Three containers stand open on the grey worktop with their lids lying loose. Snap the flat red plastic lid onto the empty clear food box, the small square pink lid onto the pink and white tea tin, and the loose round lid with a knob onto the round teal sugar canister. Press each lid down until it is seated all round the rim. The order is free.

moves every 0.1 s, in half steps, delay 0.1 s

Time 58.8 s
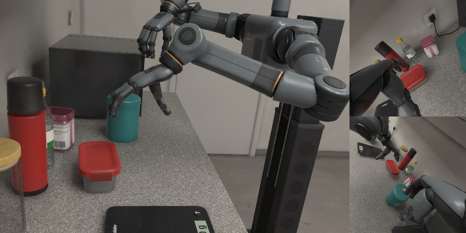C519 R489541529500600500434500425045t516516623i526577625m506577625r485577621e508513635 L483568453497600497596504528096t517526615i530382616m506381617r481382614e594545440

done
